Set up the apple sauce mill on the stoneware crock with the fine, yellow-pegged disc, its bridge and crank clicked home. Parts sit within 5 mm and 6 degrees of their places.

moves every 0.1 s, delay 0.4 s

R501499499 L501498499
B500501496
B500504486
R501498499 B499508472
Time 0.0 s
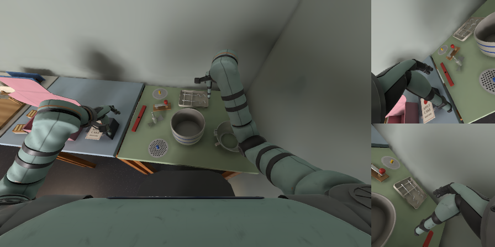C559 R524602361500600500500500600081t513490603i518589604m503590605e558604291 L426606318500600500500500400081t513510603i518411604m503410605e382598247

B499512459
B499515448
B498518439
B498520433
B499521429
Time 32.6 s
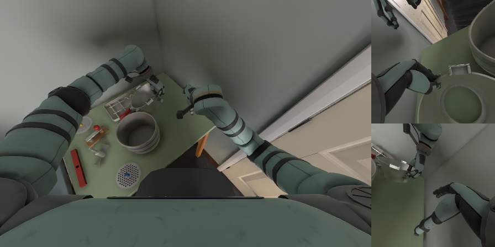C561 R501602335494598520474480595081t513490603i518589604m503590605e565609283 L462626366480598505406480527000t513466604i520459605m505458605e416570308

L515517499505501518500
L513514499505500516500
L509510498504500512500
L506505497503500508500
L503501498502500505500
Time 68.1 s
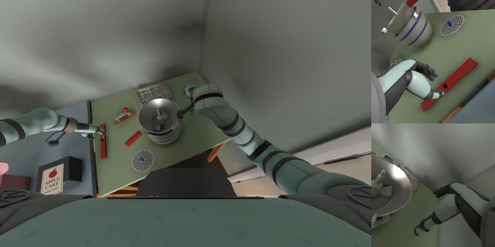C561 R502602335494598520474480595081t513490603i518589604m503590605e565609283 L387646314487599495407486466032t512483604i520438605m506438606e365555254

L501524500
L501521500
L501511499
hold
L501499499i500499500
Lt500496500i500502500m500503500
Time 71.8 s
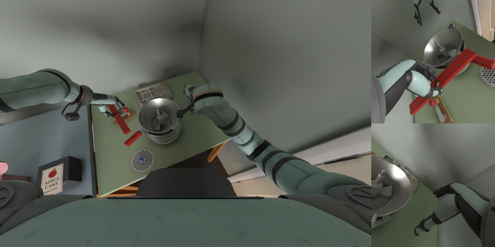C561 R502601335495598520474480595081t513490603i518589604m503590605e565609283 L430604323492599494422490438019t513477604i520445605m505445605e367539261

L544502506501493499500
L531501504500495499500
L517500501
L506499499
L501499499
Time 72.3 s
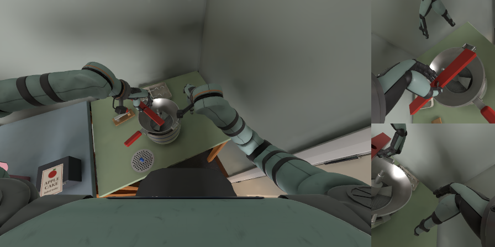C561 R502601335495598520474480595081t513490603i518589604m503590605e565609283 L460603329494600494433492426019t513477604i520445605m505445605e379551285

hold
hold
hold
L500499499
L499501499500501499500
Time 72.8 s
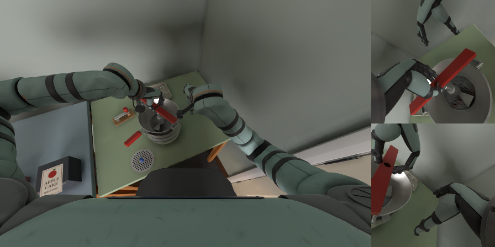C561 R501601335494598520474480594081t513490603i518589604m503590605e565609283 L468604330495600494436492423019t513477604i520445605m505445605e385555292

L499503499
L500504499
L501506499
L501507499
L501507499
L501506499
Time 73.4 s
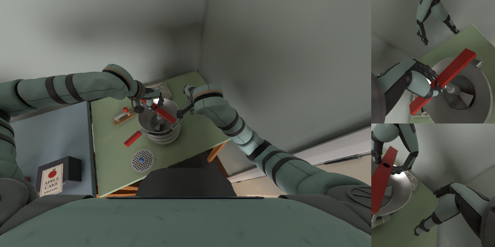C561 R501601335494598520474480595081t513490603i518589604m503590605e565609283 L468605330496600494436493424019t513477604i520445605m505445605e384555291

L501505498
L501503498
L502501499496500504500
L503499500491500507500
L503499501490500509500
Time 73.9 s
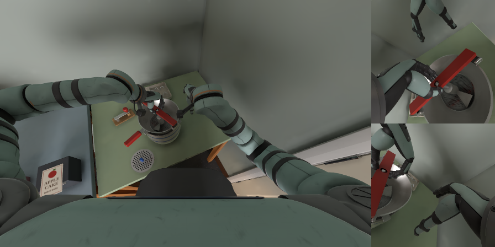C561 R501601335494598520474480595081t513490603i518589604m503590605e565609283 L468610330496600494436493424019t513477604i520445605m505445605e385558291

L503500502491500509500
L503499502494500505500t500485495
L503498501
L502500500502500498500
L500501499506500496500
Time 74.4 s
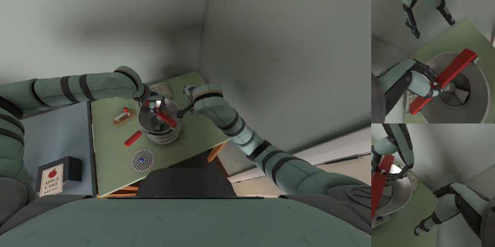C561 R501601335495598520474480595081t513490603i518589604m503590605e565609283 L468611330488598484437479425019t513477604i520445605m505445605e389557296

L498502497509500493500
L498502496510500492500
L499501496508500493500
L499501497505500496500
hold
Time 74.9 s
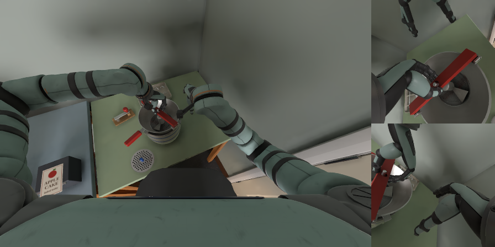C561 R501601335494598520474480594081t513490603i518589604m503590605e565609283 L469612331486597482437477426019t512477604i520445605m505445605e391557297

L500499498501500499500
hold
hold
Lt502480494i499511496m499511496
L501501499t504465483i498519492m499519491
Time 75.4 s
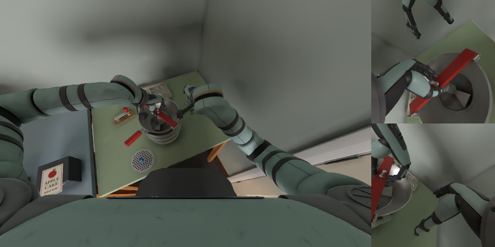C561 R501601335494598520474480595081t513490603i518589604m503590605e565609283 L468614331496600494436493424019t512477604i520445605m505445605e385561291

L501503499t508453468i496528486m498526485
L500505499t508452467m498526485
L500508498t508452466
L500510498
L500512499t509452465m498526485
L500513498
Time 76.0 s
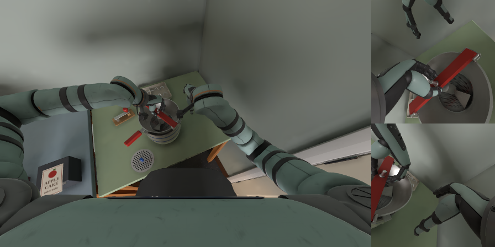C561 R501601335494598520474480594081t513490603i518589604m503590605e565609283 L468614331497600495436494424017t513476604i521446605m506446605e385561291

L499513498
L499511498
L499508498
L499504498
L499502498
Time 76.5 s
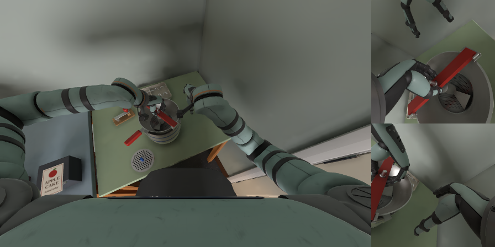C561 R501601336494598520474480594081t513490603i518589604m503590605e565609284 L468615332497600496436495424017t512476604i520447604m505447603e385563291

L499500498
L499500498
hold
hold
L499499498t508455470i496523490m499522488
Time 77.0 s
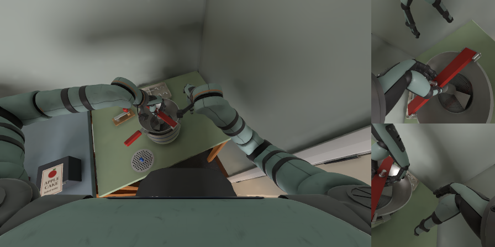C561 R501601335494598520474480595081t513490603i518589604m503590605e564609283 L468615331497600495436494424017t512476604i520447604m505447603e385562290

L499497498t506460477i497519492m499519491
L500496498t505465483i497516494m499516493
Lt503471488i497513496m498513495
Lt502473489i497511496m497512495
Lt503475491i498511497m500511496
Lt503476492i499510497
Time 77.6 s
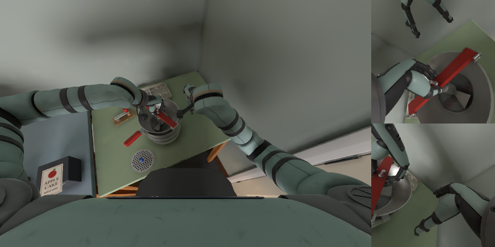C561 R501601335494598520474480595081t513490603i518589604m503590605e565609283 L468615330497600495436494424017t513477604i521447605m508447604e385562290

Lt503477492i499509497m500510496
L501497499t503475491i499510497m499511496
L502497501t504473489i498511496m499512495
L503497502t504472489
hold
L501497500t503472489
hold
L501498498t502479492i499509497m500509496
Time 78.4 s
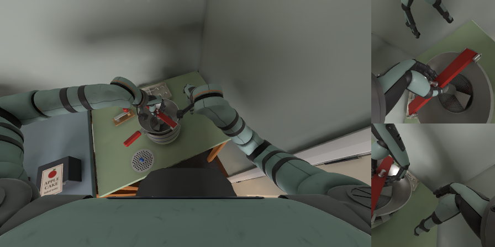C561 R502601335494598520474480595081t513490603i518589604m503590605e565609283 L468614331497600495436494424018t512477605i520446605m505446604e385562290

Lt501493498i500503499m500503499
Lt500501500i500499500m500499500
Lt500501500
Lt500501500i500498500m500498500
L500499498t500502500i500498500m500498500
